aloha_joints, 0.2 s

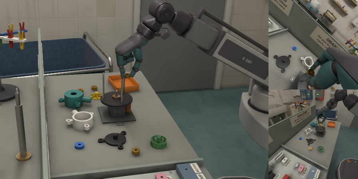R joints -14 119 94 -1 -82 2, 642 165 191, 0 0 -100, 98 22 0, 1, tips 15 32 122, 16 64 122, 7 32 70, -8 28 65, -17 31 56. Torso joints 474. Base. Camera 734 1309 667, -9 -90 -42, -100 8 4
[-0.250, 2.074, 0.094, -0.016, -1.427, 0.029, 0.01, 0.015, 0.032, 0.122, 0.016, 0.064, 0.122, 0.007, 0.032, 0.070, -0.008, 0.028, 0.065, -0.017, 0.031, 0.056, 0.474, 0.000, 0.000, 0.000]

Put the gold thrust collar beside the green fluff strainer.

[-0.330, 2.025, 0.072, -0.062, -1.381, 0.104, 0.00, 0.015, 0.041, 0.119, 0.017, 0.056, 0.120, 0.007, 0.032, 0.070, -0.008, 0.028, 0.064, -0.016, 0.031, 0.057, 0.474, 0.000, 0.000, 0.000]
